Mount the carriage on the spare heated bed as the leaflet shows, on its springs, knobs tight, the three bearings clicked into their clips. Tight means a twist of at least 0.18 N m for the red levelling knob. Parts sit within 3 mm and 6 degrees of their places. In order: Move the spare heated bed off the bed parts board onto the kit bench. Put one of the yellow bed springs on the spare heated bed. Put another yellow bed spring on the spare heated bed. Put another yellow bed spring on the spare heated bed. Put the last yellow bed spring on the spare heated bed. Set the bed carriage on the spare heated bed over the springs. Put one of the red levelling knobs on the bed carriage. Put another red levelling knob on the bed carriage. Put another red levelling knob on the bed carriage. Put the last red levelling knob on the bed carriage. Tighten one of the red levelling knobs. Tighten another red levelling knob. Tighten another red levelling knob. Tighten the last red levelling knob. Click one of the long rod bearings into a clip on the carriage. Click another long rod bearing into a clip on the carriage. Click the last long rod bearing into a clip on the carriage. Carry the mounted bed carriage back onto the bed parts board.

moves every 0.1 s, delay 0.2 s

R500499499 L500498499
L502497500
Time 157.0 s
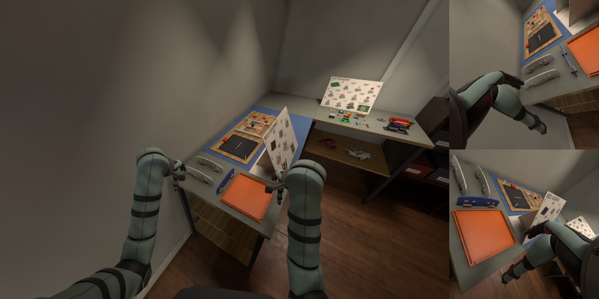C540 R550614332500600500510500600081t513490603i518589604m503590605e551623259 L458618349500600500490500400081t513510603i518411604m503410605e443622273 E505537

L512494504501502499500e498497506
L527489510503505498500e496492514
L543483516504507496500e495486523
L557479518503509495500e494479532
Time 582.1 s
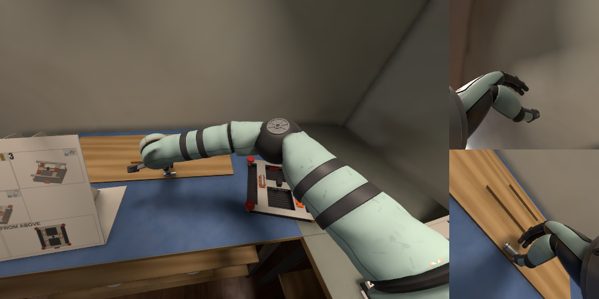C542 R456610343501600500479500598024t513521605i520558605m506557605e532545307 L385508322462557573526582449043t513489604i520433606m505433605e376522212 E488530

R501506499
hold
hold
hold
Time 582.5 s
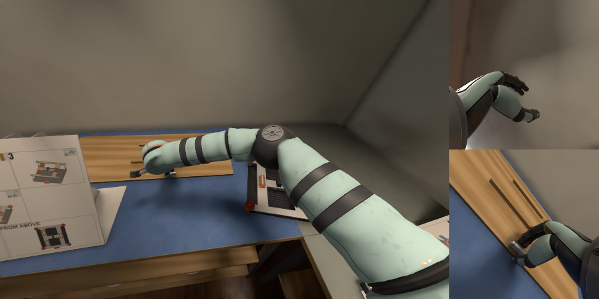C542 R456615343501600500479500598024t513521605i520558605m506557605e531548307 L385508322462557573526582449043t513489604i520433606m505433605e376522212 E488530

hold
Rt500506500i500495500m500495500
hold
Ri500494500m500495500
Ri500498500m500499500
Rt500506498i499497499m500497499
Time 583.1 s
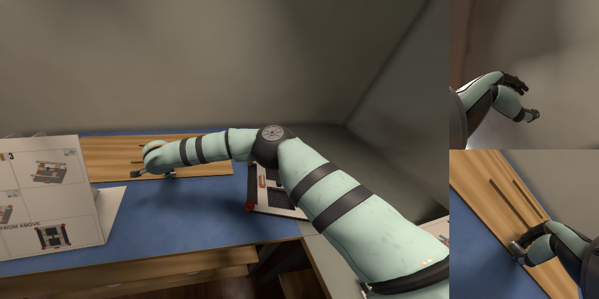C542 R456615343501600500479500598017t513525605i520554605m506554605e531548307 L385508322462557573526582449043t513489604i520433606m505433605e376522212 E488530

Rt501511496i499495498m499495498
Rt501513496i499494498m499494498
Ri499494498
Ri499493498m500494497
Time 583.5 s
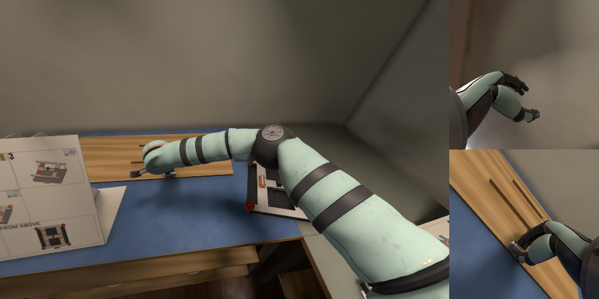C542 R456615343501600500479500598012t513528604i520552605m505552605e531548307 L385508322462557573526582449043t513489604i520433606m505433605e376522212 E488530

hold
R501493499
R501486499i499494498m500495498
R502478499
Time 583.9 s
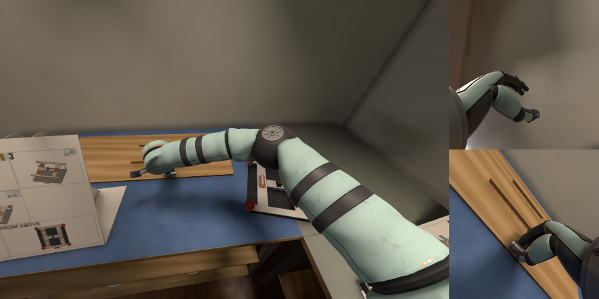C542 R456615343501600500479500598010t513529604i520552605m505551605e531548307 L385508322462557573526582449043t513489604i520433606m505433605e376522212 E488530

R503469498500499500500
R513467496500496499500
R531474492500491499500e536477509
R547483488500486499500
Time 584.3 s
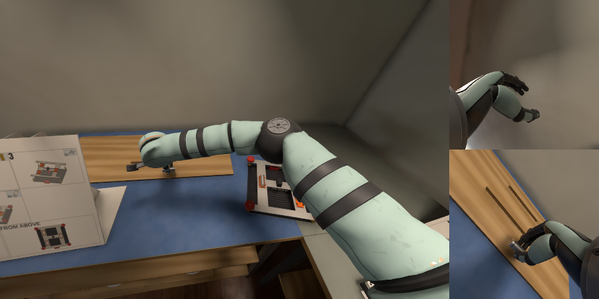C542 R456606343501600500479500598011t513529604i520551605m505552605e533543307 L385508322462557573526582449043t513489604i520433606m505433605e376522212 E488530

R558492486500483498500
R561497485500482497500
R562499484500482497500
R562499484500482497500
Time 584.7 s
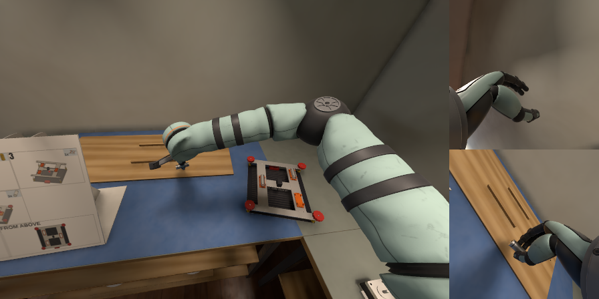C542 R474599339502600502460499592011t513529604i520551605m506552605e555535311 L385508322463557573526582449043t513489604i520433606m505433605e376522212 E488530

R562500484500482497500
R562500484500482497500
R562499484501481498500e564496468
R562499484501481498500
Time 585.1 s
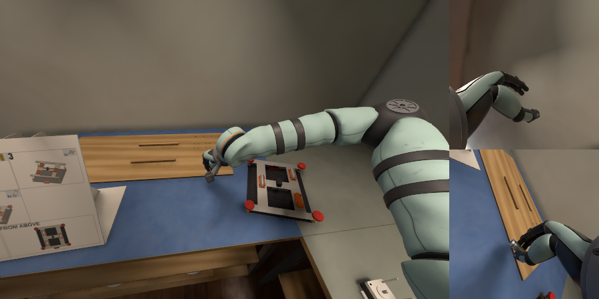C542 R500599332505600505437499578011t513529604i520551605m506552605e585534307 L384508322463557573526582449043t513489604i520433606m505433605e376522212 E488530

R562499485501482498500
R562500484500482498500
R561500484500482498500
R561499484501482498500
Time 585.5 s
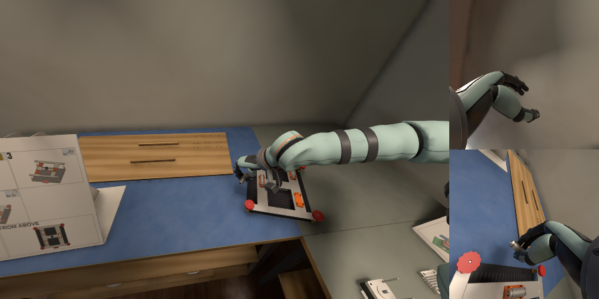C542 R527598326506599509418499557011t513528604i520551605m506552605e612532290 L384508321462557573526582449043t513489604i520433606m505433605e376522212 E488530

R562499485502481499500
R559500485501482499500
R554501487501484499500
R541506490501488500500
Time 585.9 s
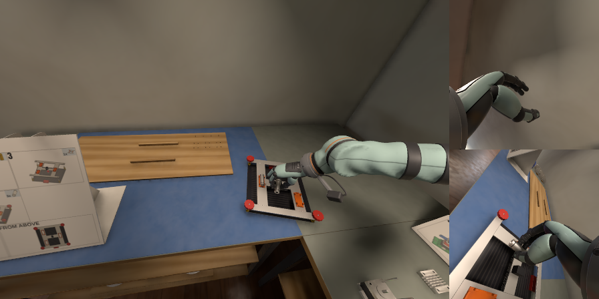C542 R554598319505599513405500532011t513528604i520551605m506552605e628530265 L384508322462557573526582449043t513489604i520433606m505433605e375522213 E488530

R522512495500494500500
R508511498
R502505499
R500500499500500499500
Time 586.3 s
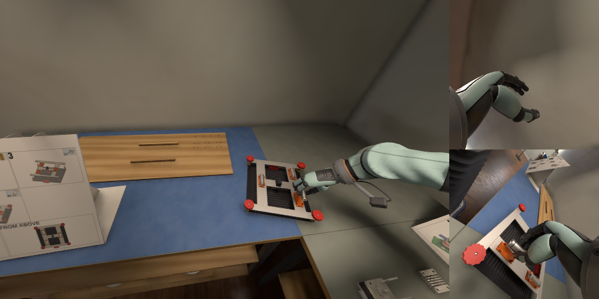C542 R571601316502599516401500515011t513528604i520551605m506552605e631529253 L384508322462557573526582449043t513489604i520433606m505433605e375522213 E488530

hold
hold
R499502500500499500500
R498505501
